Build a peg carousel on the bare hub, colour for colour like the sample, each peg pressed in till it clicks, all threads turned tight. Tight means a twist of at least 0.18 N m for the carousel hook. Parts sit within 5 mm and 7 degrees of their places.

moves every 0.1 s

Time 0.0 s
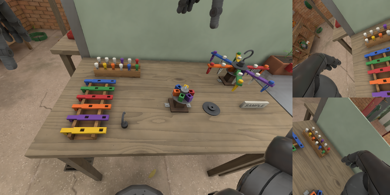C548 R537514337500600500459500591096t515488623i521606624m504606625r487607622l472604602e609512302 L441530313500600500541500409096t515512623i521394624m504394625r487393622l472396602e395508239 E476539

R500499498 L500499499
R500496498 L500496498
R500490497501500500500e496499506 L500490497e500502505
R500483496e495495509 L500483496501500500500e500500507
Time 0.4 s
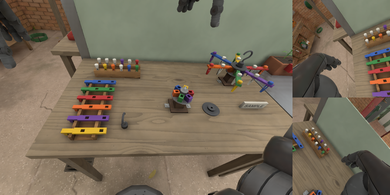C548 R536513337500600500459500591096t515488623i521606624m504606625r487607622l472604602e608513304 L441529313500600500541500409096t515512623i521394624m504394625r487393622l472396602e395510241 E476539

R500477497e495488507 L500478497e502494506
R500473497e494483505 L500473497e504489505
R500472498e493482504 L500472498e506487505
R499477499e495483502 L500477499e505487503
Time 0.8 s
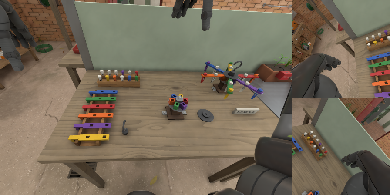C545 R534513343500600501459499591096t515488623i521606624m504606625r487607622l472604602e602518313 L438530318500600501542501409096t515512623i521394624m504394625r487393622l472396602e394517249 E476539

R499480500e497484501 L499481500e504488502
R499480499e498483500 L499480500e504487501
R499480499e499483499 L500481499e503486500
R500481498e499484500 L500481498e503487500
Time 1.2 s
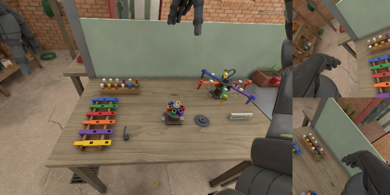C543 R531515347500600500458500591096t515488623i521606624m504606625r487607622l472604602e599521317 L436532323500600500542500409096t515512623i521394624m504394625r487393622l472396602e394521253 E476539

R500478499e497483500 L499478499e504486501
R499482499e498485500 L499482499e503488501
R499482499e498485501 L499483499e503489502
R499479500e497483501 L499480500e504487503
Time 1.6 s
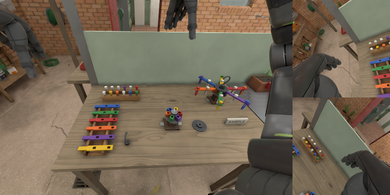C541 R530516351500600500458500591096t515488623i521606624m504606625r487607622l472604602e596523321 L434533326500600500542500409096t515512623i521394624m504394625r487393622l472396602e394525257 E476539

R499480500e497483501 L499481500e504488503
R499482499e497485502 L499483499e504490504
R499485499e498487502 L499485499e503492504
R499490499e499492502 L499491499500500500500e503498506
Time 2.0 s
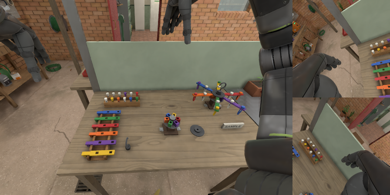C540 R528519354500600500458500591096t515488623i521606624m504606625r487607622l472604602e594526324 L432535329500600500542500409096t515512623i521394624m504394625r487393622l472396602e394530261 E476539

R499497499e498498502 L500497499e502504506
hold
hold
R500496498500500500500
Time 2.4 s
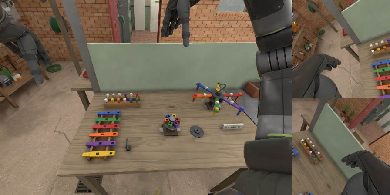C540 R528520354500600500458500591096t515488623i521606624m504606625r487607622l472604602e593526325 L432536330500600500542500409096t515512623i521394624m504394625r487393622l472396602e394532263 E476539

hold
B500500498
B502499491
B505498480
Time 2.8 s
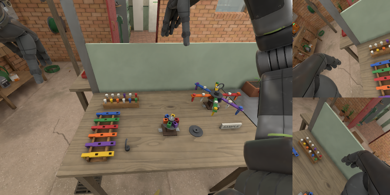C540 R528520355500600500458500591096t515488623i521606624m504606625r487607622l472604602e593526326 L432536330500600500542500409096t515512623i521394624m504394625r487393622l472396602e394532262 E476539

B508497468
B510496456
B513495446
B515494438
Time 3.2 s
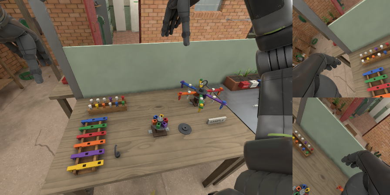C540 R528520355500600500458500591096t515488623i521606624m504606625r487607622l472604602e591526326 L432536330500600500542500409096t515512623i521394624m504394625r487393622l472396602e394532260 E476539

B516493433
B517492427
B518492424
R501499498 B518492422
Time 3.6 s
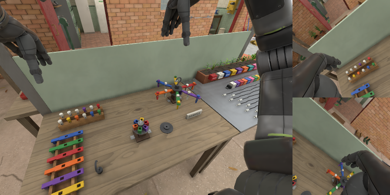C540 R528520355500600500458500591096t515488623i521606624m504606625r487607622l472604602e591526326 L432536330500600500542500409096t515512623i521394624m504394625r487393622l472396602e393532259 E476539

B517492423
B517492425
B516492431
B515493437
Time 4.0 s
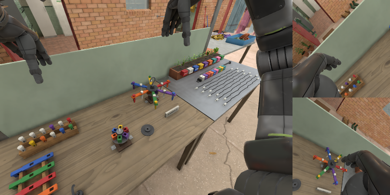C540 R528520354500600500458500591096t515488623i521606624m504606625r487607622l472604602e591526326 L432536330500600500542500409096t515512623i521394624m504394625r487393622l472396602e394532259 E476539

B513495446
B511496455
L498499497 B508497465
B505498476
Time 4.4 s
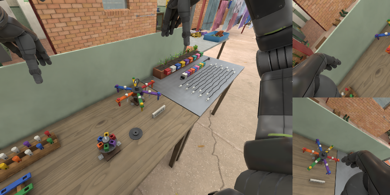C540 R528520354500600500458500591096t515488623i521606624m504606625r487607622l472604602e593526325 L432536329500600500542500409096t515512623i521394624m504394625r487393622l472396602e394532261 E476539

B503499489
hold
hold
hold
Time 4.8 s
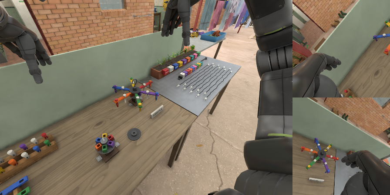C540 R528520354500600500458500591096t515488623i521606624m504606625r487607622l472604602e593526325 L432536330500600500542500409096t515512623i521394624m504394625r487393622l472396602e394532263 E476539

hold
hold
E503500
E520503
